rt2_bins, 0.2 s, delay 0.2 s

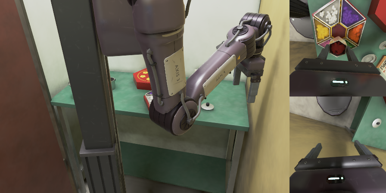R 374 24 249, 0 0 -100, 0 100 0, 110. L 192 367 96, 0 0 -100, 37 93 0, 55. Base. Camera 37 -652 642, 2 87 -50, 100 -5 -5

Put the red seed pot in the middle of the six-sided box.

0 128 128 128 128 128 128 0 123 131 127 128 128 129 136 128 128 128
